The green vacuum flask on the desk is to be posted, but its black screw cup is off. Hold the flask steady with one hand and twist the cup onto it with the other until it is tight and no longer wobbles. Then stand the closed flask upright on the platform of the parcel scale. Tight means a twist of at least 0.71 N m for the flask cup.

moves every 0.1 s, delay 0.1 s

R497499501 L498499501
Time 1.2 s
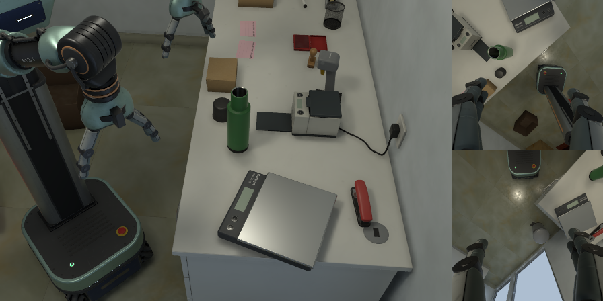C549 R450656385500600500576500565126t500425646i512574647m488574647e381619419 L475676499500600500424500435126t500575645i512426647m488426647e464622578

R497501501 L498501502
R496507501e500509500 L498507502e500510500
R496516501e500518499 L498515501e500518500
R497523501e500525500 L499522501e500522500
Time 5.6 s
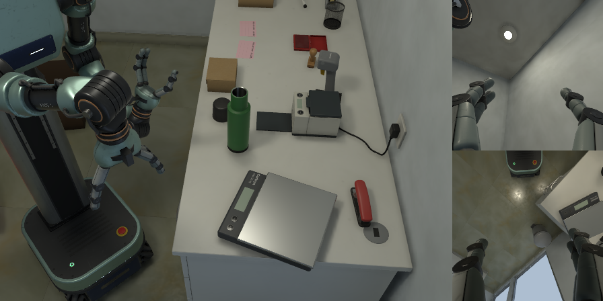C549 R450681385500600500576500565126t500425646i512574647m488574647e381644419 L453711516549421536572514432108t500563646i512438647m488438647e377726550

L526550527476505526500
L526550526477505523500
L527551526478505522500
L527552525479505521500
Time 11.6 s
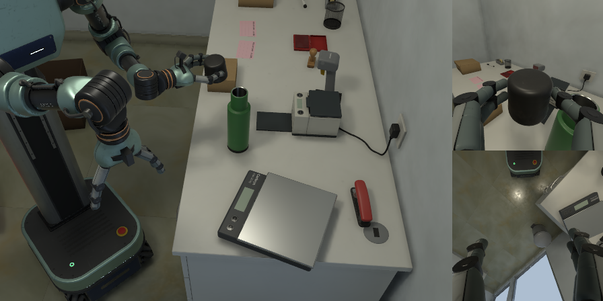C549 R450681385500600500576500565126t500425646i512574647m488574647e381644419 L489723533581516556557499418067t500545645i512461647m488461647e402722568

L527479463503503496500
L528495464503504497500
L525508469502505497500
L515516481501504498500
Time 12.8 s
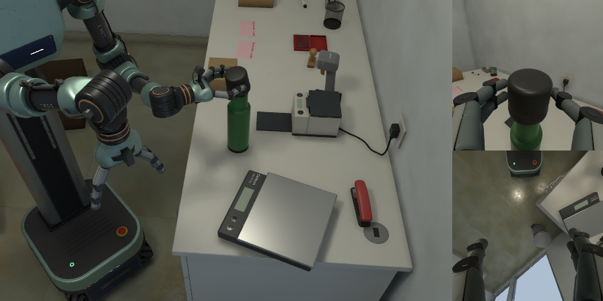C549 R450681385500600500576500565126t500425646i512574647m488574647e381644419 L506720512586507551551500414067t500545645i512461647m488461647e408730545

L499511500501500500500
L501505501
L503502502
L503501503
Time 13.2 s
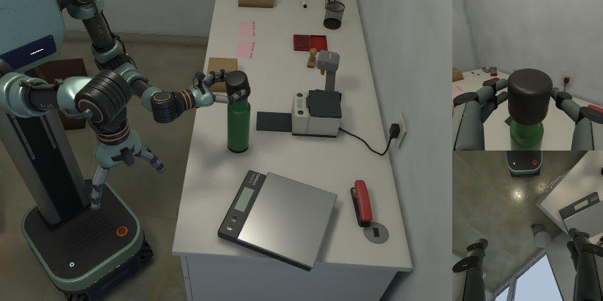C549 R450681385500600500576500565126t500425646i512574647m488574647e381644419 L506724512586507551551501414067t500545645i512461647m488461647e408730545

L501502502499500501500
L500504501498500504500
L500505501496500506500
L500505501495500508500
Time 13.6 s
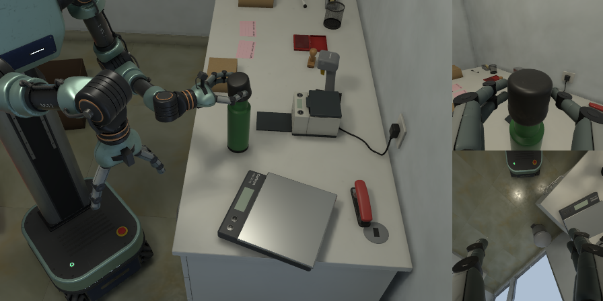C549 R450681385500600500576500565126t500425646i512574647m488574647e381644419 L507726512585511551551501414067t500545645i512461647m488461647e409729546

L500506501495500508500
L500509501496500507500
L500511501497500505500
L499512501
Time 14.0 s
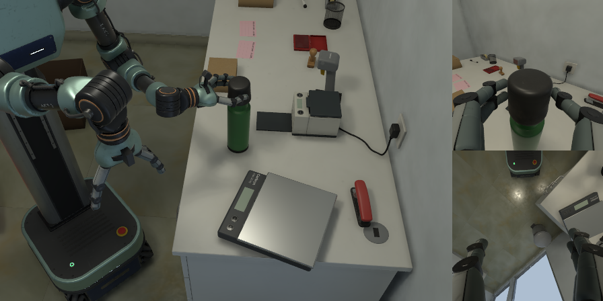C549 R450681385500600500576500565126t500425646i512574647m488574647e381644419 L508731513583524549551501414067t500545645i512461647m488461647e412728547

L498511500499500501500
L498510500
L499507500
L499503500
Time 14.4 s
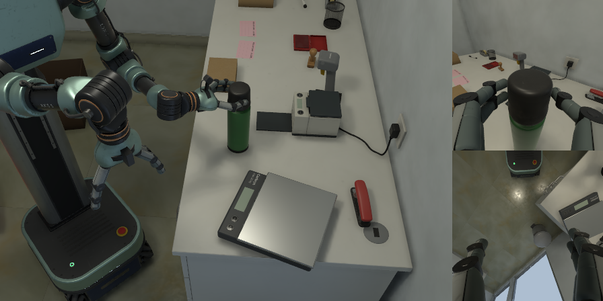C549 R450681385500600500576500565126t500425646i512574647m488574647e381644419 L508735513583526549551500414067t500545645i512461647m488461647e411729547

L499501500
hold
hold
hold
L499499500t500492500i500507499m500507499
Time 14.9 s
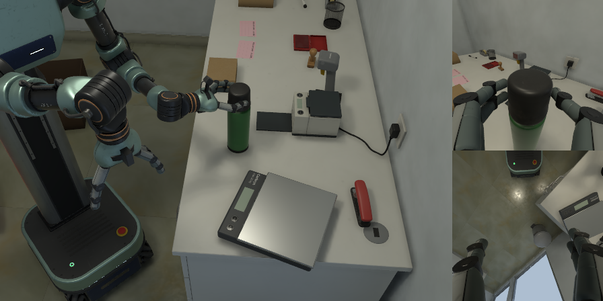C549 R450681385500600500576500565126t500425646i512574647m488574647e381644419 L508736513583526549551500414068t500546645i512461647m488461647e411729547

Lt500497500i500502500m500502500
L499499501500500499500t500501500i500499500m500499500
Lt500502500i500498500m500498500
Lt500503500i500497500m500497500
L499501500t500504500i500496500m500496500
L499513500501500499500t500510500i500487500m500487500
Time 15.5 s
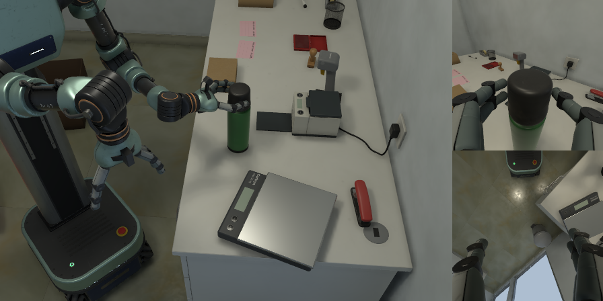C549 R450681385500600500576500565126t500425646i512574647m488574647e381644419 L508736513583525549551500414073t500548645i512458647m488458647e411729547

L499527500502500497500t500507500
L499540500503500496500t500504500
L499547500502500495500
L499548500501501496500
